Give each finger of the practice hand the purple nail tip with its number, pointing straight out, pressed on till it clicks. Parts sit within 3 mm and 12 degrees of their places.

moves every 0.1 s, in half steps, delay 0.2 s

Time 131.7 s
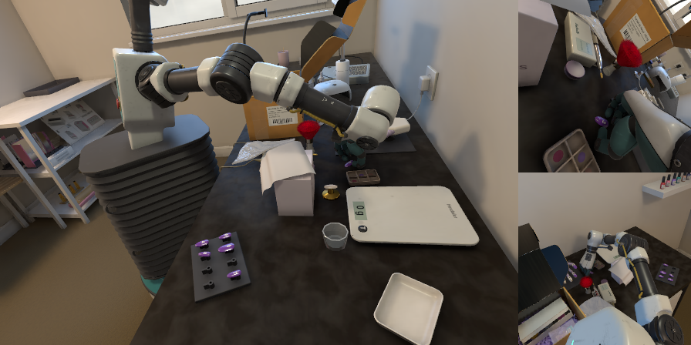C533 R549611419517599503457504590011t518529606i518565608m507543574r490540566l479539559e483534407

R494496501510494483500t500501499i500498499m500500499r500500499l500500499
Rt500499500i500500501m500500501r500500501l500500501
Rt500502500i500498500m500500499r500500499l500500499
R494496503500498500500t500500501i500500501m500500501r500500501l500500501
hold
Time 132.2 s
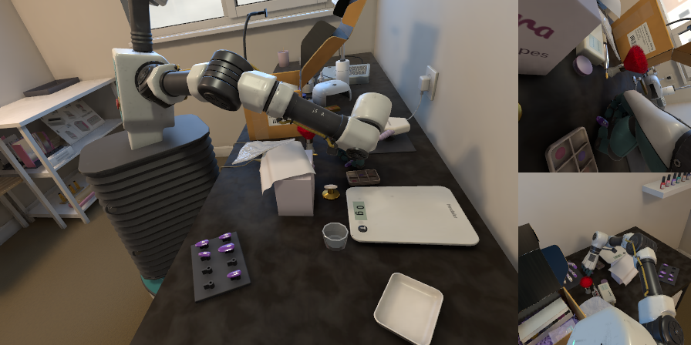C533 R549611419529595512453504588009t517530606i518564608m506543574r490540566l479539559e477535401

hold
R496494500
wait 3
Rt500505500i501494500
hold
hold
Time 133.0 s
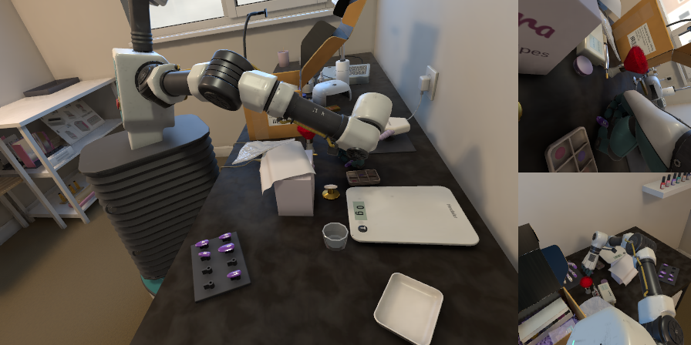C533 R549611420529595512452503588009t517530607i518564608m506543574r490540567l478539560e477535401

Ri500494500
Rt500499499i500497498r500500499l501500499
R496496500t501502498i501496497m500500497r500500497l501500497
Rt501503497
Rt501505498i501497499m500500497r500500497l501500497
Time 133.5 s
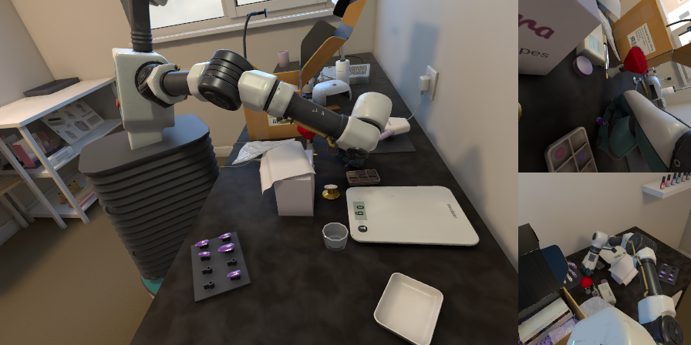C533 R549611419529595512452503588003t517532607i519557608m506543574r490540565l479539559e477535401

Rm500500497r500500497l501500497
Ri500496499m500500497r500500497
Rm500500497r500500497l500500498
Rm500500497r500500497l500501498
hold
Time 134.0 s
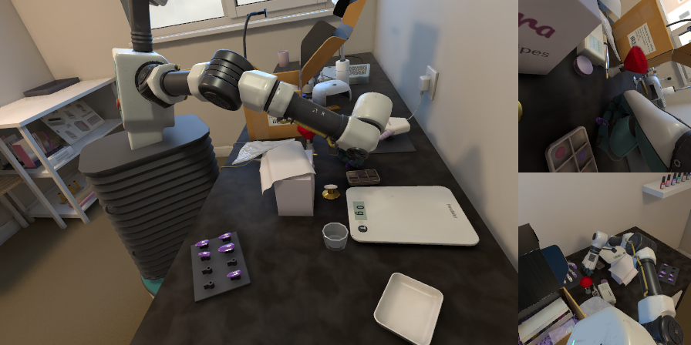C533 R549611419529595512452503588002t518533607i519557608m506543568r490540561l479539555e478535401

Rt500503498i500498499
Rt500501499i500499500m500500501r500500501l500499501
Rt500499500i500501500
R496496500502498502500t500496501i500503500
R496496500506494503500t500495500i500504500
R496496500509488505500t500498500i499505500m500500501r500500501l500500501
